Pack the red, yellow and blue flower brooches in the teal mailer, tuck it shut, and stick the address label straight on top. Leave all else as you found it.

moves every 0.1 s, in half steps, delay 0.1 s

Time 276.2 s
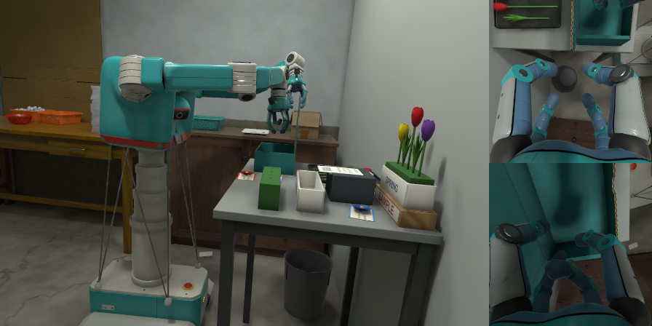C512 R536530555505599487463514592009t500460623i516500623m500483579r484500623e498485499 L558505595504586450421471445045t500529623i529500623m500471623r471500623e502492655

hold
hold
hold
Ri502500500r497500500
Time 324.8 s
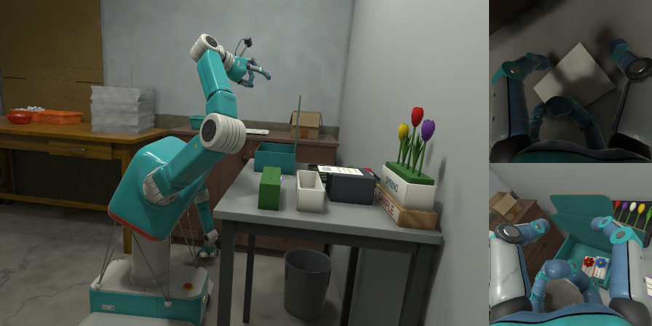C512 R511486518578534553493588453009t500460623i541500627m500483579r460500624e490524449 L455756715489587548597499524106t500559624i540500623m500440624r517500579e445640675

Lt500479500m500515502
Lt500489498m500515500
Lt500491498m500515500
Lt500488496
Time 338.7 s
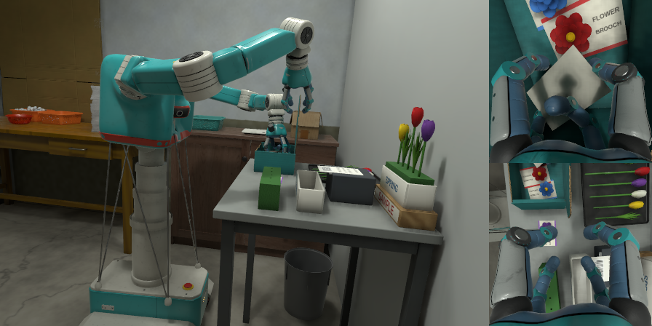C512 R542503486517586548560529426044t500471623i529500623m500528623r471500623e475490432 L537558553509598481411499455068t500536625i540500623m500455625r518500579e505506630

hold
hold
Lt500510500m500490500r499500500
Lt500520499m500485499
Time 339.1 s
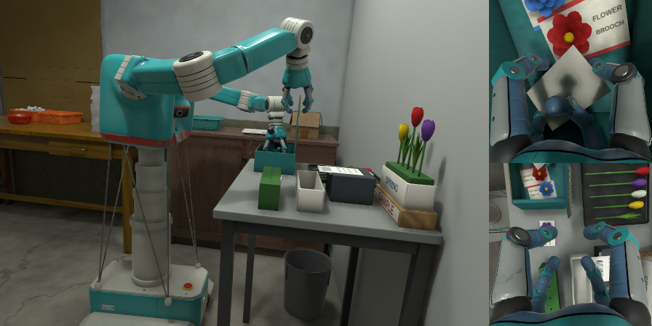C512 R542503486517586548560529426044t500471623i529500623m500528623r471500623e475490432 L537559553509598481411499455068t500536625i540500623m500454625r518500579e505506630

Lt500521498m500485498
Lt500514497m500487498
Lt500499499m500496499
Lt500492500m500500499
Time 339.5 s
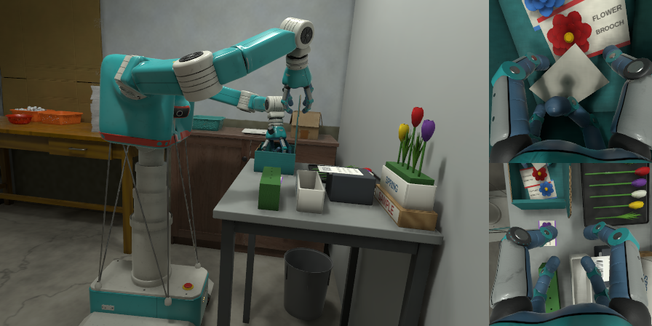C512 R542503486517586548560529426044t500471623i529500623m500528623r471500623e475490432 L537559553509598481411499455105t500557623i540500623m500438624r517500579e505506630

Lt500491500
Lt500494500m500502500
hold
Lt500498500
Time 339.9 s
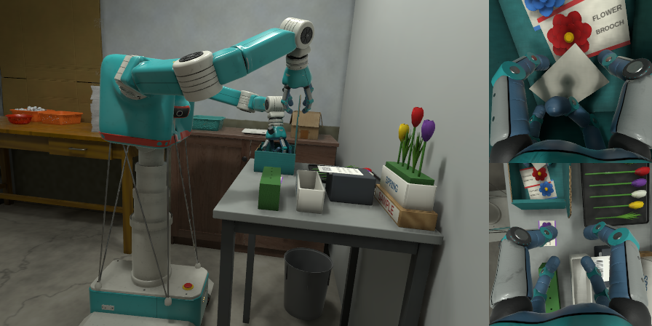C512 R542503486517586548560529426044t500471623i529500623m500528623r471500623e475490432 L537559553509598481411499455094t500548623i540500623m500440623r517500579e505506630

hold
hold
L497478499
L496458499
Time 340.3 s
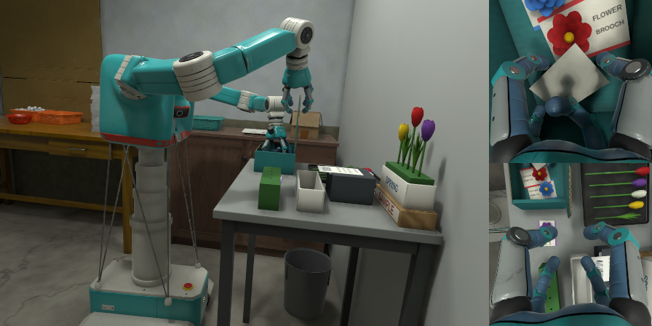C512 R542503486517586548560529426044t500471623i529500623m500528623r471500623e475490432 L537558553509598481411499455092t500546623i540500623m500441624r517500579e505505630

L496440501
L496430501
L496432501
L494444500
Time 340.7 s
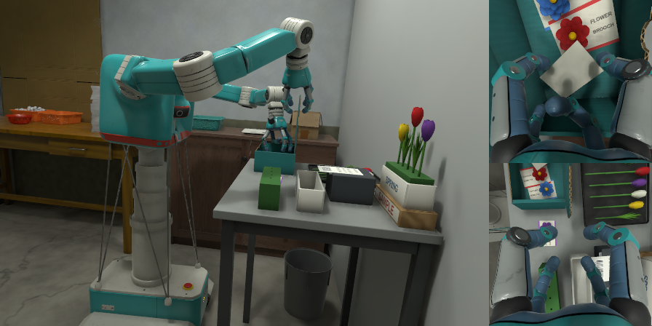C512 R542503486517586548560529426044t500471623i529500623m500528623r471500623e475490432 L537545553509598481411499455092t500546623i540500623m500441624r517500579e506498631

L496466499
L498488501
hold
hold
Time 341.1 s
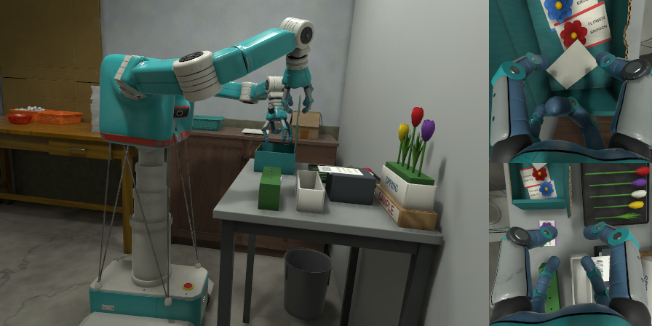C512 R542503486517586548560529426044t500471623i529500623m500528623r471500623e475490432 L536540553509598481411499455092t500546623i540500623m500441624r517500579e507496631

R499498504 L494484502t500496500i496500500m500503500r491500520
R499500509 L490468501t500488500i489500500m500511500r454500544
R499502511 L487456504500498500500t500488500
R500502513 L484448510501494502500t500488500i494500500m500511500e499482511
